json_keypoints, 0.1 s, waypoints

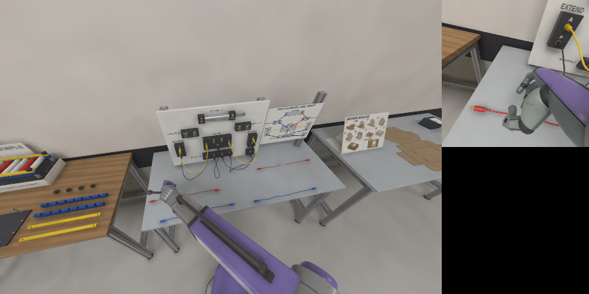R 399 629 99, -13 44 -89, 97 23 -2, 12, tips 18 25 104, 17 70 105, 6 36 87, -8 32 78, -18 32 70. Base. Camera 35 191 920, 70 15 -70, 21 -98 0
{"arm": {"points": [414.2, 576.0, 205.4, 383.4, 624.8, 98.9, 414.9, 632.3, 98.2], "thumb": [17.8, 25.5, 104.4], "index": [17.5, 69.5, 105.5], "middle": [6.1, 36.1, 86.9], "ring": [-8.5, 31.5, 78.1], "little": [-18.5, 32.1, 70.1]}, "base": [0.0, 0.0, 0.000]}

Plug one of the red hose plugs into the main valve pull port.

{"arm": {"points": [407.6, 608.0, 189.9, 373.2, 654.9, 83.8, 402.9, 664.8, 83.1], "thumb": [16.9, 24.9, 105.0], "index": [17.4, 69.5, 105.5], "middle": [6.7, 36.5, 86.2], "ring": [-8.5, 31.4, 77.8], "little": [-18.2, 32.0, 70.8]}, "base": [0.1, -0.2, 0.000]}
